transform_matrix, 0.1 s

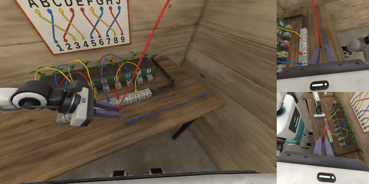R 381 -184 486, 2 57 -82, 100 -3 0, 11. L 357 76 99, 17 -69 -71, -97 -25 0, 24. Base. Camera 149 -4 463, 67 -3 -74, -5 -100 0
right matrix: 0.027 0.999 0.018 0.381 0.821 -0.032 0.570 -0.184 0.571 -0.001 -0.821 0.486; gripper: 0.011
left matrix: 0.179 -0.968 0.175 0.357 -0.684 -0.250 -0.685 0.076 0.707 0.003 -0.707 0.099; gripper: 0.024
base: 0.000 0.000 0.000

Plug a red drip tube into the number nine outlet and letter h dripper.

right matrix: 0.022 1.000 0.021 0.381 0.818 -0.030 0.575 -0.184 0.575 0.004 -0.818 0.486; gripper: 0.000
left matrix: 0.179 -0.968 0.174 0.357 -0.684 -0.250 -0.686 0.076 0.708 0.003 -0.707 0.099
